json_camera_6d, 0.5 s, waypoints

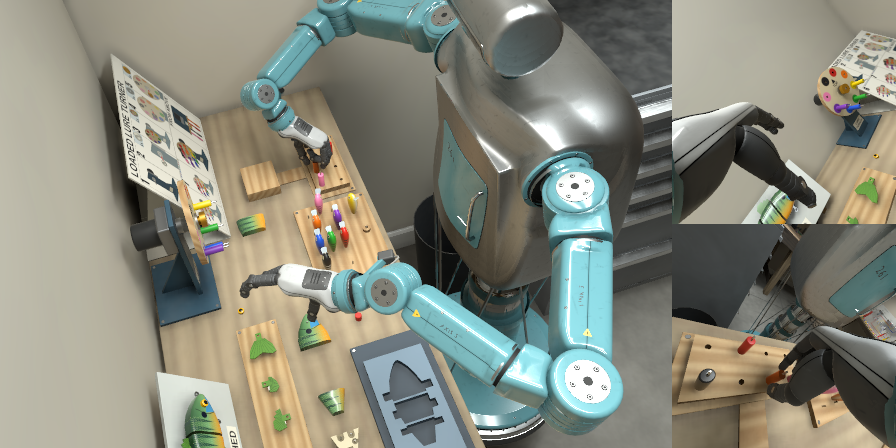R -50 -147 1574, 7 62 78, 93 23 -28, 14, tips 15 26 124, 15 67 125, 7 44 74. L -90 128 1084, -44 48 76, 87 44 23, 96, tips 15 12 123, 21 -106 124, 4 -106 125. Base. Camera 1182, -8 -62 -78
{"right": {"position": [-0.050, -0.147, 1.574], "rotation": [0.353, -0.747, 0.564, 0.933, 0.233, -0.275], "gripper": 0.014, "thumb": [0.015, 0.026, 0.124], "index": [0.015, 0.067, 0.125], "middle": [0.007, 0.044, 0.074]}, "left": {"position": [-0.090, 0.128, 1.084], "rotation": [0.225, -0.764, 0.604, 0.871, 0.436, 0.227], "gripper": 0.096, "thumb": [0.015, 0.012, 0.123], "index": [0.021, -0.106, 0.124], "middle": [0.004, -0.106, 0.125]}, "base": [0.000, 0.000, 0.000]}

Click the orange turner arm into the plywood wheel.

{"right": {"position": [-0.050, -0.147, 1.573], "rotation": [0.354, -0.747, 0.564, 0.933, 0.234, -0.275], "gripper": 0.005, "thumb": [0.015, 0.034, 0.124], "index": [0.015, 0.060, 0.125], "middle": [0.007, 0.044, 0.074]}, "left": {"position": [-0.090, 0.128, 1.084], "rotation": [0.225, -0.765, 0.604, 0.871, 0.436, 0.227], "gripper": 0.096, "thumb": [0.015, 0.012, 0.123], "index": [0.021, -0.106, 0.124], "middle": [0.004, -0.106, 0.125]}, "base": [0.000, 0.000, 0.000]}
